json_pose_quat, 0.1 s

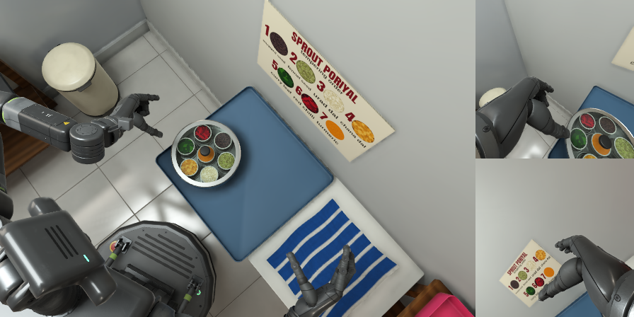R 374 -398 300, 82 56 13, 53 -82 23, 96, tips 15 -12 123, 21 106 124, 4 106 125, -13 107 122, -28 104 102. L 515 112 184, 34 -48 -81, -82 -57 0, 63, tips 15 6 124, 15 -99 126, 6 -43 74, -10 -40 66, -22 -39 59. Camera 322 -226 1064, 21 10 -97, 46 -89 1
{"right": {"position": [0.374, -0.398, 0.300], "rotation": [0.138, -0.601, -0.270, -0.740], "gripper": 0.096, "thumb": [0.015, -0.012, 0.123], "index": [0.021, 0.106, 0.124], "middle": [0.004, 0.106, 0.125], "ring": [-0.013, 0.107, 0.122], "little": [-0.028, 0.104, 0.102]}, "left": {"position": [0.515, 0.112, 0.184], "rotation": [0.145, 0.843, -0.439, 0.274], "gripper": 0.063, "thumb": [0.015, 0.006, 0.124], "index": [0.015, -0.099, 0.126], "middle": [0.006, -0.043, 0.074], "ring": [-0.010, -0.040, 0.066], "little": [-0.022, -0.039, 0.059]}}

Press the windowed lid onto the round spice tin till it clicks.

{"left": {"position": [0.516, 0.128, 0.186], "rotation": [0.144, 0.844, -0.439, 0.274], "gripper": 0.062, "middle": [0.006, -0.043, 0.073], "ring": [-0.010, -0.041, 0.066]}}
